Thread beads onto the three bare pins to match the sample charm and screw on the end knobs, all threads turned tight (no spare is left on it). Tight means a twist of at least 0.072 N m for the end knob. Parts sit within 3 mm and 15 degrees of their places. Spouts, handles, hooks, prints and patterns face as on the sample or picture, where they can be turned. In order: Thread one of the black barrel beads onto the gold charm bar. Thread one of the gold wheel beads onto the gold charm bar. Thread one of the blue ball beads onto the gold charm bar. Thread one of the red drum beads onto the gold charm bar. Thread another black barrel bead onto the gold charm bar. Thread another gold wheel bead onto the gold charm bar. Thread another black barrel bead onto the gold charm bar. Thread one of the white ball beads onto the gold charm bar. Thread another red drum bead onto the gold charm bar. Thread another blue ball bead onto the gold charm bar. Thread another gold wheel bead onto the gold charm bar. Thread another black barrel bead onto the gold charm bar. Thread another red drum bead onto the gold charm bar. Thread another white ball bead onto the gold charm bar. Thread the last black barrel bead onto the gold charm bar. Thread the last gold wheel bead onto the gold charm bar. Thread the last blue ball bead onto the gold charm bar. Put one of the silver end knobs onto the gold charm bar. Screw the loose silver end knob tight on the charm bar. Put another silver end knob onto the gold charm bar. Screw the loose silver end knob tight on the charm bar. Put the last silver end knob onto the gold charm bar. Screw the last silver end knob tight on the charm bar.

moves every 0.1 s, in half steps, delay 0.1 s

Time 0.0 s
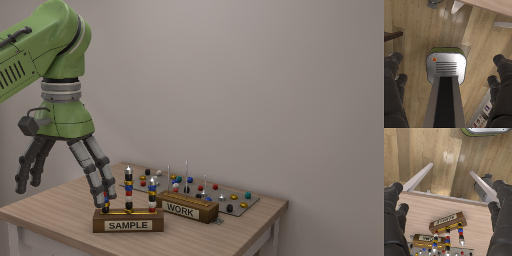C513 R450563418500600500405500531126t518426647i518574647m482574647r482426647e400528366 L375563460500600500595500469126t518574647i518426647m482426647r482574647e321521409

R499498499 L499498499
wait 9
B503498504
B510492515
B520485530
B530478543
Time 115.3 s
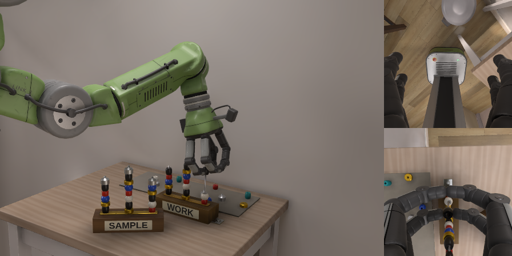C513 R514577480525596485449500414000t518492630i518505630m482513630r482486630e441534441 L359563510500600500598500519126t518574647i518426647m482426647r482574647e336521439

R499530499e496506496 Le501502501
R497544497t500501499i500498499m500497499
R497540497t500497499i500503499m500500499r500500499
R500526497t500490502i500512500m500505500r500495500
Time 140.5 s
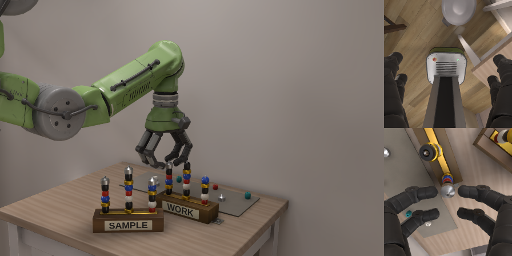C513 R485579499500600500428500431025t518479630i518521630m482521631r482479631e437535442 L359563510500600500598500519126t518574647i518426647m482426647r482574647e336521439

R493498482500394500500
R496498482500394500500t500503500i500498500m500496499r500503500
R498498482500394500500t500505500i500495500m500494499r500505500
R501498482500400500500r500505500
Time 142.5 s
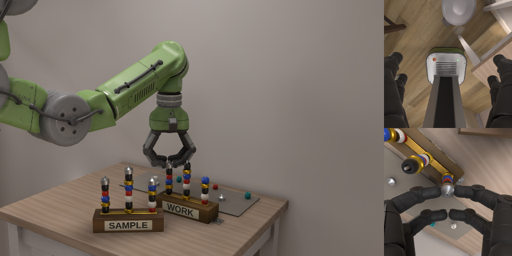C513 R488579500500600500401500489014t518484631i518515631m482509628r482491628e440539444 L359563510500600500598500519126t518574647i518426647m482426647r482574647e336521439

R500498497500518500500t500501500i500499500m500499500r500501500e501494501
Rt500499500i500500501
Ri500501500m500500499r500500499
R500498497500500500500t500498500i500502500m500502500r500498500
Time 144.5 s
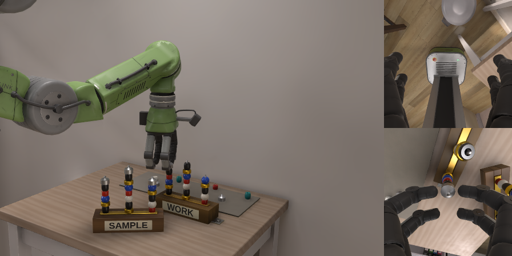C513 R484579496500600500497500400024t518480631i518520631m482520630r482480631e434532438 L359563510500600500598500519126t518574647i518426647m482426647r482574647e336521439

R503498486500426500500t500504500i500495500m500495500r500505500e499502496
R500498492500460500500t500498500i500499500m500499500r500501500e500500500
R497498497500492500500t500503497i500492495m500493496r500507496
R497500500500518500500t500508494i500484490m500486491r500514491
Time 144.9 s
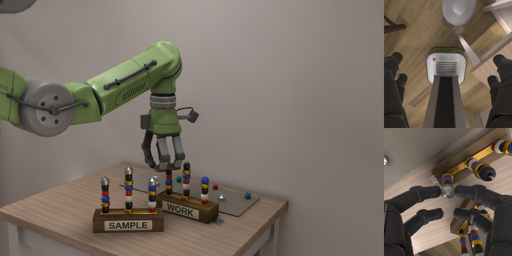C513 R485579493500600500551500414017t518484631i518516631m482515631r482485631e434532437 L359563510500600500598500519126t518574647i518426647m482426647r482574647e336521439

R496498507500554500500t500512493i500481488m500482489r500517489
R496496513500586500500t500510495i500485491m500489494r500511494
R497496514500602500500t500511495i500484492m500492497r500508497
R500496514501604499500t500509496i500486493m500494498r500506498
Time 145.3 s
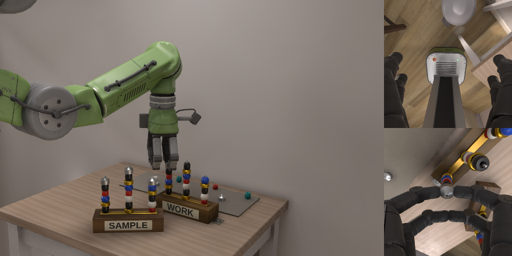C513 R484579495500600500515500401013t518485629i518514629m482507626r482494625e435535439 L359563510500600500598500519126t518574647i518426647m482426647r482574647e336521439

R503498514501604499500t500508497i500488495m500496499r500504499
R506498511500606500500t500505497i500491496m500499500r500501500
R510498510500606500500t500504498i500493497m500501501r500499501e513506515
R511498508500604500500t500503499i500495498m500503502r500497502e510496513
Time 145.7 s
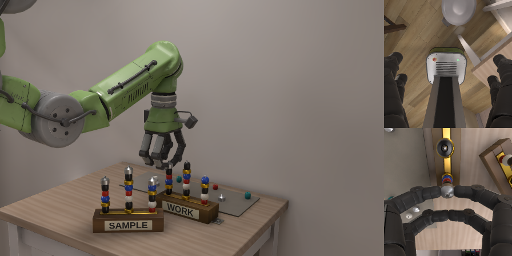C513 R485579498500600500439500420013t518485630i518514631m482507627r482494627e437539442 L359563510500600500598500519126t518574647i518426647m482426647r482574647e336521439

R513498504500604500500t500502499i500496499m500503502r500497502e510498510
R514498503500602500500i500497499m500503502r500497502e510500510
R510498498500574500500t500501499m500503501r500497501
R504498499500540500500i500498499
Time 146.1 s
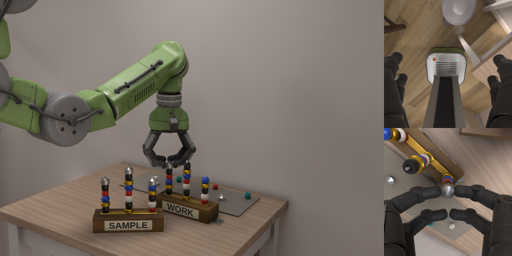C513 R488579500500600500401500487014t518485631i518515631m482510629r482491629e439538444 L359563510500600500598500519126t518574647i518426647m482426647r482574647e336521439

R501498499500518500500i500499500m500500499r500500499
R500500497500508500500t500500501i500501500m500499499r500501499
Rt500499500m500500499
R499498499t500498500i500502500m500501500r500499500
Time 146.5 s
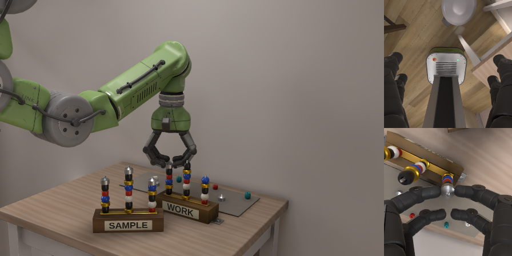C513 R489579500500600500400500507016t518484631i518516632m482511629r482490629e440539445 L359563510500600500598500519126t518574647i518426647m482426647r482574647e336521439

Rt500497499m500502500r500497500
Rt500495500i500505500m500506501r500493501
Rt500497500i500505499m500508501r500492501
Ri500503499m500507501r500493501
R497498497500492500500i500500499
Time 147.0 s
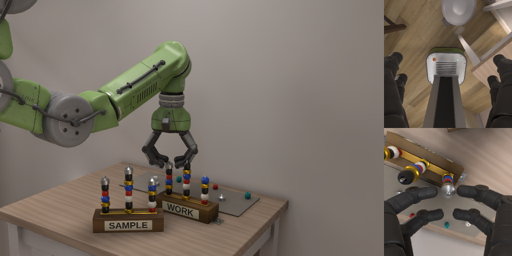C513 R489579500500600500400500507025t518479631i518520631m482516629r482484630e440539445 L359563510500600500598500519126t518574647i518426647m482426647r482574647e336521439

R494498497500480500500m500502501
R490498496501450499500
R486498495501416499500
R484498493500398500500m500501500
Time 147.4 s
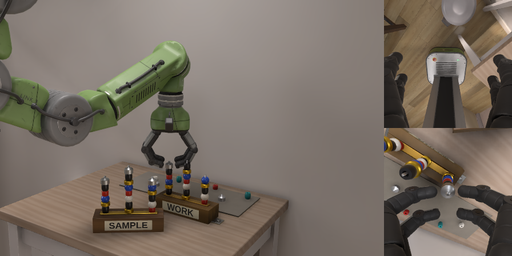C513 R488579500500600500401500488026t518479631i518521630m482520630r482480630e439538444 L359563510500600500598500519126t518574647i518426647m482426647r482574647e336521439

R484498490500396500500
R486498486500396500500
R488498483500396500500
R493498482500396500500
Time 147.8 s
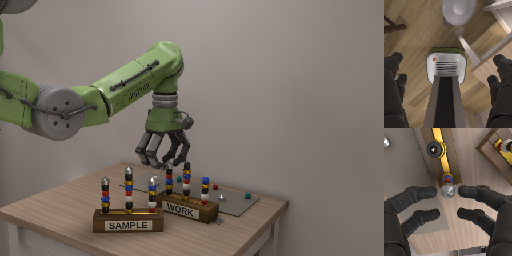C513 R485579498500600500439500421026t518479631i518520630m482521631r482480630e436535441 L359563510500600500598500519126t518574647i518426647m482426647r482574647e336521439

R496498482500396500500t500502500i500498500m500498500r500501500e490488487
R498498482500396500500t500505500i500495500m500495500r500504500e493498490
R500498483500398500500t500505500e494498492
R501498487500422500500t500504500i500495500m500495500r500504500e496490493 Le500502500
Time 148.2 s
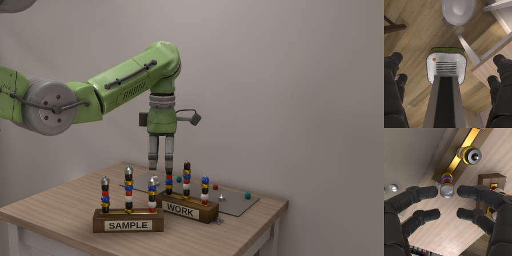C513 R484579495500600500513500401022t518481631i518519630m482519631r482481630e434532438 L359563510500600500598500519126t518574647i518426647m482426647r482574647e336521439

R500498492500456500500t500503500i500496500m500496500r500504500
R499498496500490500500t500502498i500494497m500494497r500505498
R497500500500514500500t500507494i500486491m500487492r500512493
R497500506500548500500t500511492i500481487m500484489r500516489
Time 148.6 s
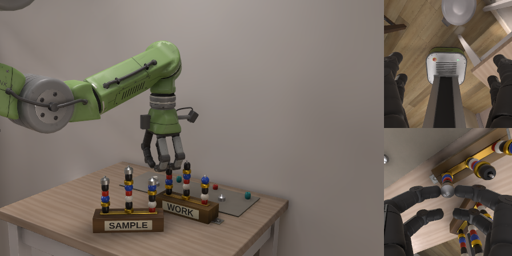C513 R484579493500600500549500413015t518484631i518516631m482513630r482486630e434531437 L359563510500600500598500519126t518574647i518426647m482426647r482574647e336521439

R496498510500584500500t500509494i500484490m500490493r500511493
R497496514501600499500t500510495i500484492m500493498r500507497
R499496516501602499500t500509497i500486494m500495500r500505499
R503496514500604500500t500508497i500488495m500497500r500504500
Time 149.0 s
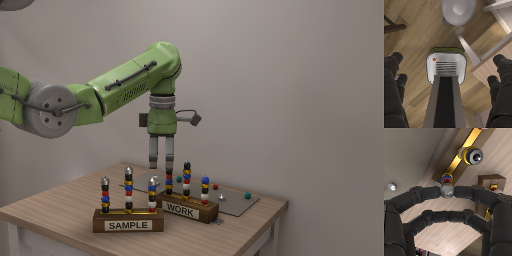C513 R484580496500600500497500400013t518485629i518514629m482505625r482493625e435534439 L359563510500600500598500519126t518574647i518426647m482426647r482574647e336521439

R506498511500604500500t500506497i500490496m500499500r500502500
R510498510500602500500t500504498i500492497m500502501r500499501
R511498508500602500500t500503499i500494498m500503502r500498502
R513498507501604499500t500502499i500495498m500504502r500497502e514510514
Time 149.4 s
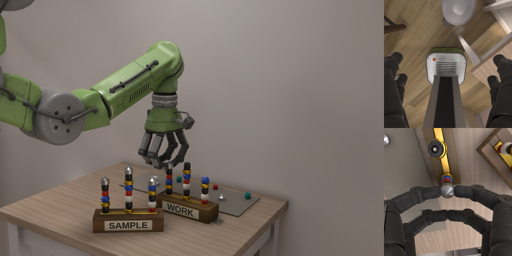C513 R485579499500600500427500432014t518485630i518514631m482506627r482493627e438538442 L359563510500600500598500519126t518574647i518426647m482426647r482574647e336521439

R514498503501600499500i500496498m500504502r500496501e511502511
R510498498500574500500t500501499i500497498r500496501e507500507
R506500497500544500500i500497499r500498501
R501498499500520500500i500498500m500499500r500501500
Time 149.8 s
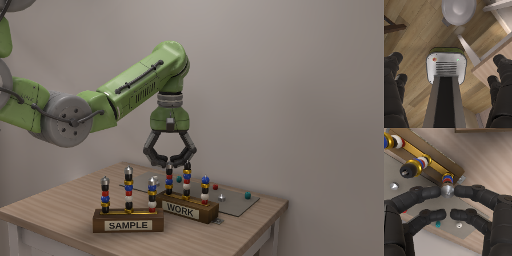C513 R488579500500600500400500495015t518484631i518515631m482510629r482489629e440539444 L359563510500600500598500519126t518574647i518426647m482426647r482574647e336521439

R500498497500508500500t500500501i500499500m500499499
Rt500499500i500501500m500500499r500501499
R499498499t500498500i500502500m500502500r500499500
R499498499t500497500i500502500m500503500r500497500
